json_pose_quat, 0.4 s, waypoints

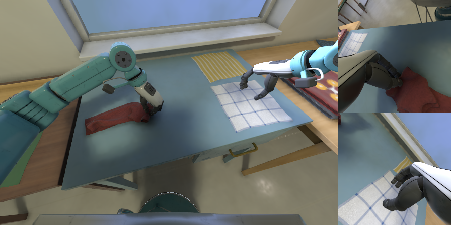R 517 -294 904, 0 0 -100, 91 42 0, 46, tips 15 17 124, 21 77 125, 4 78 125. L 489 78 819, 7 22 -97, 29 93 23, 0, tips 14 -37 125, 20 -54 126, 3 -52 127. Base. Head 0 54. Camera 205 0 1209, 58 0 -81, 0 -100 0
{"right": {"position": [0.517, -0.294, 0.904], "rotation": [0.000, -0.539, -0.842, 0.002], "gripper": 0.046, "thumb": [0.015, 0.017, 0.124], "index": [0.021, 0.077, 0.125], "middle": [0.004, 0.078, 0.125]}, "left": {"position": [0.489, 0.078, 0.819], "rotation": [0.018, 0.151, 0.982, 0.116], "gripper": 0.000, "thumb": [0.014, -0.037, 0.125], "index": [0.020, -0.054, 0.126], "middle": [0.003, -0.052, 0.127]}, "base": [0.000, 0.000, 0.000], "head": [-0.001, 0.949]}

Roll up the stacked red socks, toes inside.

{"right": {"position": [0.516, -0.294, 0.904], "rotation": [-0.001, -0.538, -0.843, 0.004], "thumb": [0.015, 0.016, 0.124]}, "left": {"position": [0.494, 0.088, 0.839], "rotation": [-0.001, 0.124, 0.992, -0.027], "thumb": [0.019, -0.074, 0.109], "index": [0.019, -0.030, 0.115], "middle": [0.005, -0.038, 0.120]}, "base": [0.000, 0.000, -0.001], "head": [0.001, 0.948]}
